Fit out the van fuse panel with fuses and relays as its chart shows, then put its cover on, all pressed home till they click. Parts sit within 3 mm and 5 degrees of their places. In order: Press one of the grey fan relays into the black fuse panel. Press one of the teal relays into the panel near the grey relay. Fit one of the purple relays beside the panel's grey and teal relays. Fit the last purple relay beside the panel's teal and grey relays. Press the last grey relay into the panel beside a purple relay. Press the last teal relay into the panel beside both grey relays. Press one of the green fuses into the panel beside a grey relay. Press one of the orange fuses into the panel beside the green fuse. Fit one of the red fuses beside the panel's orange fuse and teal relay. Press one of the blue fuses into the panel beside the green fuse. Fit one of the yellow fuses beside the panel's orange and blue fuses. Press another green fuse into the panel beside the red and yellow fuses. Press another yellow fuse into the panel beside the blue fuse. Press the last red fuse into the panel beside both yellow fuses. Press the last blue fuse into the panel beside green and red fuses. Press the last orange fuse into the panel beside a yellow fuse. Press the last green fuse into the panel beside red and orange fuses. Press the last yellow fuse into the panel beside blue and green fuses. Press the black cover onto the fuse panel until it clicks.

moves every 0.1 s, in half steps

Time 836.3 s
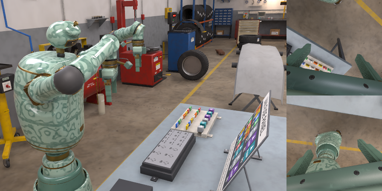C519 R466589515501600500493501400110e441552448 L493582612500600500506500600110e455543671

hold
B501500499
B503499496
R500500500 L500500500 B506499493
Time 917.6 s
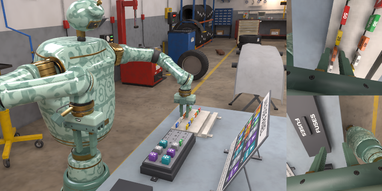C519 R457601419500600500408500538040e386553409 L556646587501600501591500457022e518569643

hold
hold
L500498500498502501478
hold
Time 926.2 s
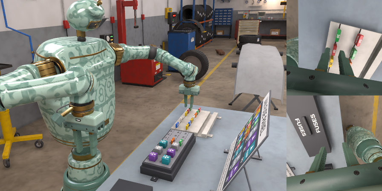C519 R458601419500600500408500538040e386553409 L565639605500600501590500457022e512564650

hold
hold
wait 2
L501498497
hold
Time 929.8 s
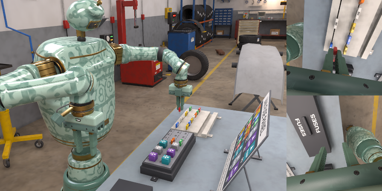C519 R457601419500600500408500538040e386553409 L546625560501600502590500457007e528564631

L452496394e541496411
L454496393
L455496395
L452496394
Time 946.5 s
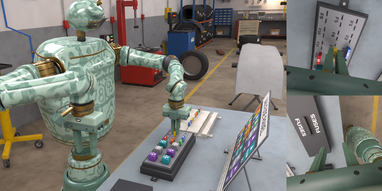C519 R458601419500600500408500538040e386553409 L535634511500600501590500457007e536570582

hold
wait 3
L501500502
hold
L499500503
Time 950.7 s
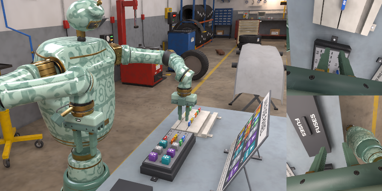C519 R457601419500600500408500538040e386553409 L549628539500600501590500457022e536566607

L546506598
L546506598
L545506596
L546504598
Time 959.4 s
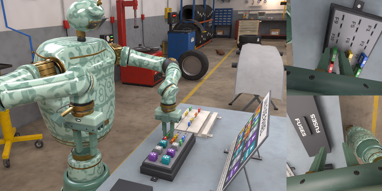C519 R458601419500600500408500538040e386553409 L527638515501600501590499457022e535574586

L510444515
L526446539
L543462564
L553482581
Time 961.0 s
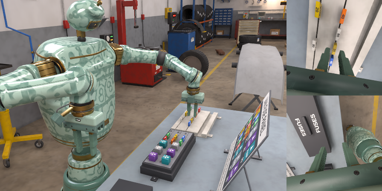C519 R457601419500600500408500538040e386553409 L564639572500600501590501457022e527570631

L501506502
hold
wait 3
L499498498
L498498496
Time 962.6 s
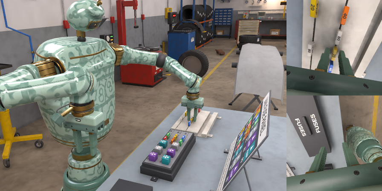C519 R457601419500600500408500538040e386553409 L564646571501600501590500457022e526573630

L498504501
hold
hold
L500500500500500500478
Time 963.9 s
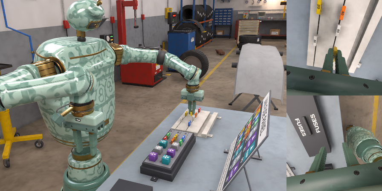C519 R457601420500600500408500538040e386553409 L563633569501600500590499457007e527568631

L476452425
L471470405
L468482393
L466490390
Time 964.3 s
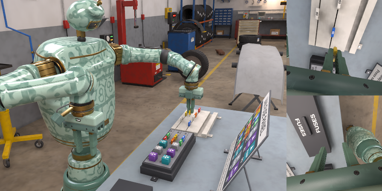C519 R457601419500600500408500538040e386553409 L558626550501600501590500457007e533566617

L467492392
L467492392
L468496393
L470512403
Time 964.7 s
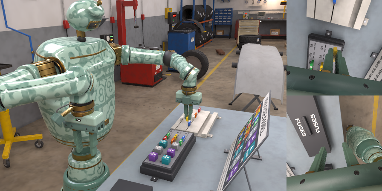C519 R457601419500600500408500538040e386553409 L551624528501600501590500457007e537566598

L474530419
L483546452
L492548479
L498534496
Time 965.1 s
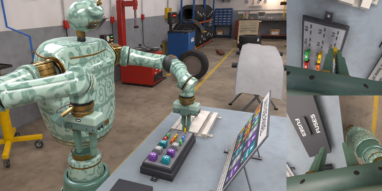C519 R457601419500600500408500538040e386553409 L547632516501600501590500457007e536571586

hold
hold
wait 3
L501500502
hold
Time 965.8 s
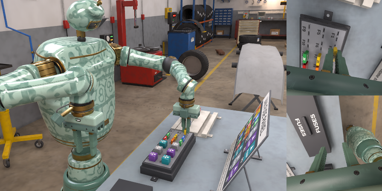C519 R457601419500600500408500538040e386553409 L548634516501600501590499457007e536572586

hold
hold
L500504500
L499510498
L497516499
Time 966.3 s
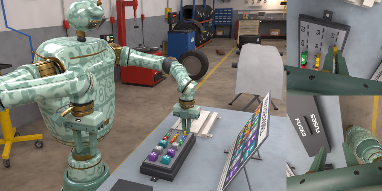C519 R457601419500600500408500538040e386553409 L548636516501600501590499457007e536572586

L497518499
L498518501
L498520501
L501524502
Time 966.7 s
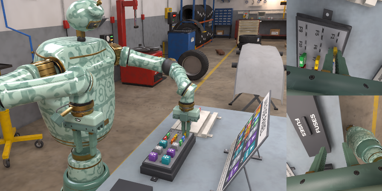C519 R457601420500600500408500538040e386553409 L547638515501600500590499457007e535574586

L499526503
hold
L498512501
L498506501
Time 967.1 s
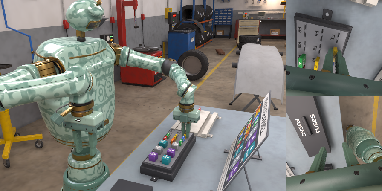C519 R457601420500600500408500538040e386553409 L547639516501600500590499457007e535575586

L499498503
hold
L498496501
hold
hold
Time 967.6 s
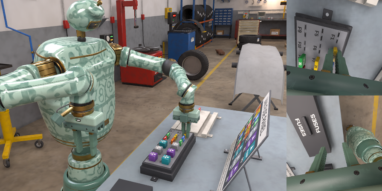C519 R458601419500600500408500538040e386553409 L547639516501600501590499457007e535575586

L498496501500500500515
hold
hold
L501500502
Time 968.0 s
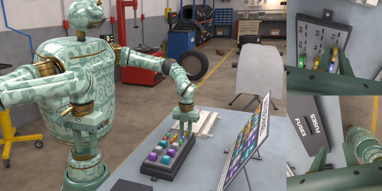C519 R457601419500600500408500538040e386553409 L547639516501600501590499457022e535575586

L501496502
L502474504
L503450510
L511444532
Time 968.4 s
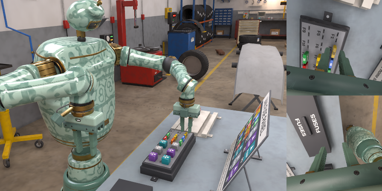C519 R457601419500600500408500538040e386553409 L548632517501600500590499457022e536572587

L520456559
L532474582
L535490594
L536500600
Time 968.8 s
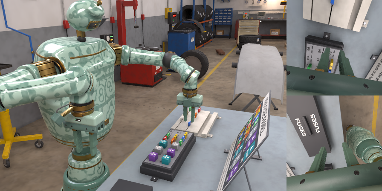C519 R458601419500600500408500538040e386553409 L554628534501600500590499457022e536568601

L538502604
L537504602
L538506604
L538506604
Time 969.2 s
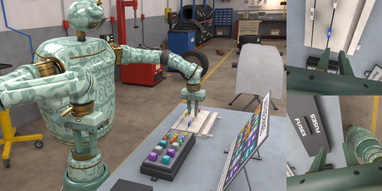C519 R457601419500600500408500538040e386553409 L562629555501600500590499457022e532568619

L538506604
L537506602
L539504601
L537504602
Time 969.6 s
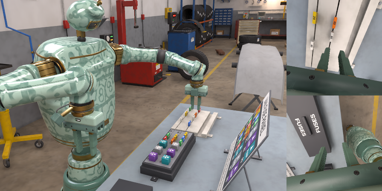C519 R457601419500600500408500538040e386553409 L570630577501600500590500457022e526567632

L538504604
L537506602
L538506600
L535514594
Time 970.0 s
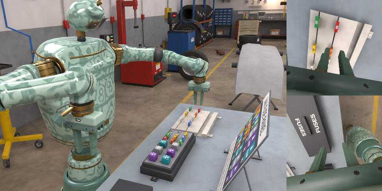C519 R457601419500600500408500538040e386553409 L578631598500600500590500457022e521567640

L530524583e491498513
L519536557
L511540530
L504528512
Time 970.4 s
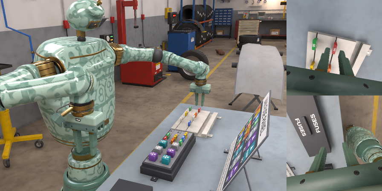C519 R457601420500600500408500538040e386553409 L581639608500600500590500457022e519568642

hold
hold
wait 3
L499500498
hold
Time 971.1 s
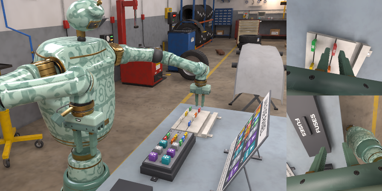C519 R457601419500600500408500538040e386553409 L582639609501600501590500457022e519568642

hold
hold
L499512498
L499524498
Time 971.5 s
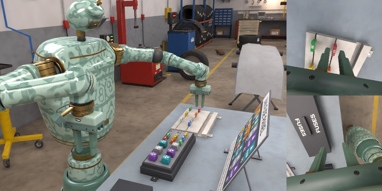C519 R457601419500600500408500538040e386553409 L581641608501600501590500457022e520568642

L499530498
L498526501
L498520501
L498510501
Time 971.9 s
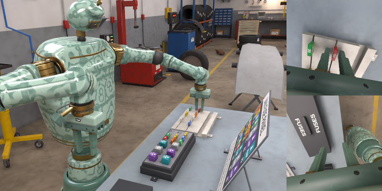C519 R457601420500600500408500538040e386553409 L581646608501600501590500457022e520571641

L500504500
hold
hold
L498500501501500502478
hold
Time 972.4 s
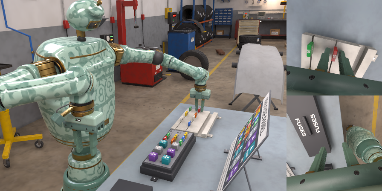C519 R457601419500600500408500538040e386553409 L581646608500600501590500457018e520571640

hold
L500498500
L500494500
L500472500
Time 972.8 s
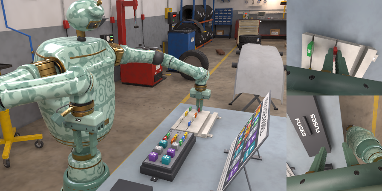C519 R457601419500600500408500538040e386553409 L581646608500600501590501457007e520571640

L499448498
L495430489
L489428477500500500500
L479436457
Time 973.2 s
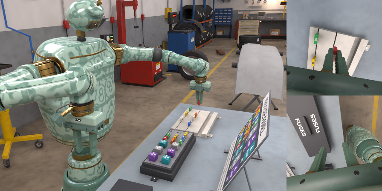C519 R457601419500600500408500538040e386553409 L580632605501600501590500457007e519567642

L469450437
L459468417
L454484407
L452492403e523496471
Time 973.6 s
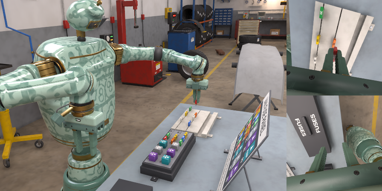C519 R457601419500600500408500538040e386553409 L572626588501600501590500457007e521565640

L451496401
L451496401
L452496403
L452494403
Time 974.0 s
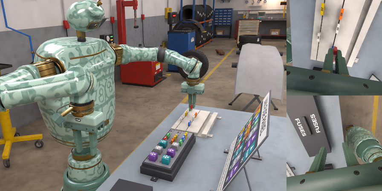C519 R457601419500600500408500538040e386554409 L562625567501600501590500457007e527565631

L452494403
L452496403
L451496401
L451496401
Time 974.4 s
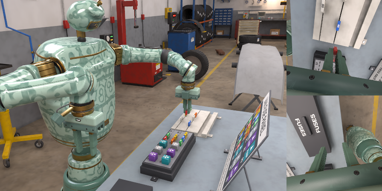C519 R458601419500600500408500538040e386554409 L552624546501600501590500457007e533566618

L452496403
L453496405
L454500407500500500500
L459516417
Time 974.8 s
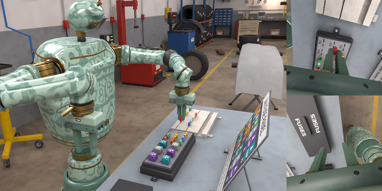C519 R457601419500600500408500538040e386554409 L543625527501600502590500457007e537565600

L467534434
L481546461
L492546484
L497532499
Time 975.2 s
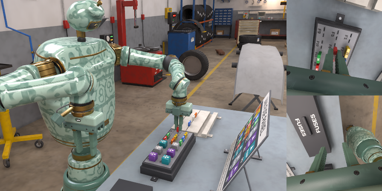C519 R458601419500600500408500538040e386554409 L539634519500600502591500457007e537570590

L498512501
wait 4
L501498502
hold
hold
hold
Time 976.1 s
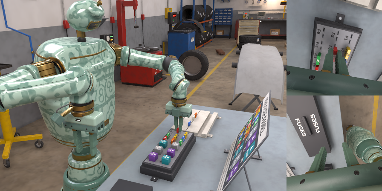C519 R457601419500600500408500538040e386554409 L539634519501600501590500457007e536571590

L498506501
L498512501
L498516501
L500518500
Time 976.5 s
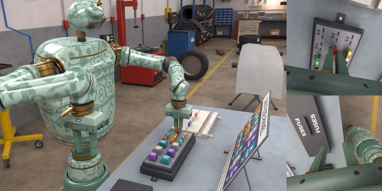C519 R457601419500600500408500538040e386554409 L539637519501600501590500457007e536573590

L498518501
L499520503
L499524503
L499526503
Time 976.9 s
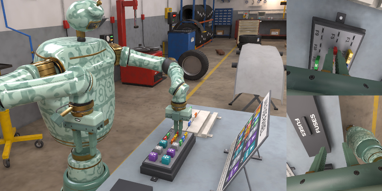C519 R457601420500600500408500538040e386553409 L539639519501600501590499457007e536574590

hold
L499512503
L499504503
L499498503
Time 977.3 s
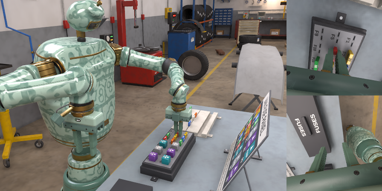C519 R457601419500600500408500538040e386554409 L539640519501600501590500457007e536575590

L499496503
L499496503500500500500
hold
hold
L498498501
hold
hold
hold
L498498501500500500500
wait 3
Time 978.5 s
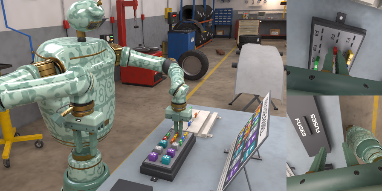C519 R458601419500600500408500538040e386554409 L539640519501600501590500457007e536575590

L498498501500500500515
hold
hold
L500500500
L501494502
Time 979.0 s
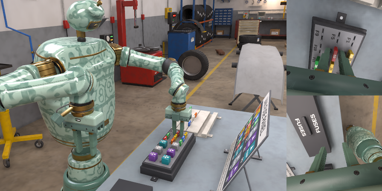C519 R457601419500600500408500538040e386554409 L539639519501600501590500457022e536575590

L501472502
L504452509
L514446529
L524458553
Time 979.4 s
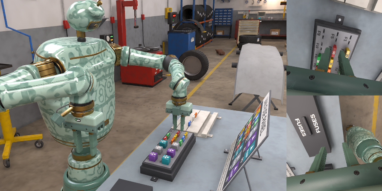C519 R457601419500600500408500538040e386554409 L540632522501600501590499457022e537570593

L534474573
L539492583
L541504589
L541508589
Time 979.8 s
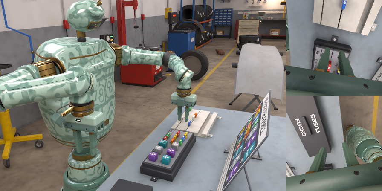C519 R457601419500600500408500538040e386554409 L548629538501600500590499457022e535568609

L544510590
L542514589
L537522580
L531530567
